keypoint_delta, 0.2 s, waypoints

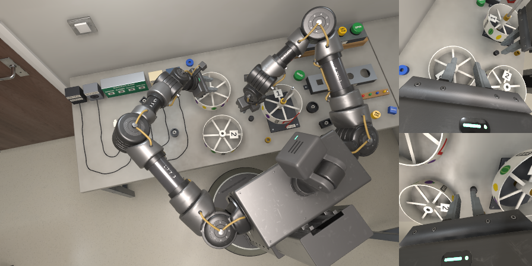R 204 1168 454, 0 100 1, 90 0 43, 24. L 50 1113 542, 66 70 26, 36 0 -93, 39. Base. Camera 1269, 0 96 28, 100 0 0

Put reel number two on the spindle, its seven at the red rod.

R475510461501500495498500501 L483498504499500500499499500 B500500500
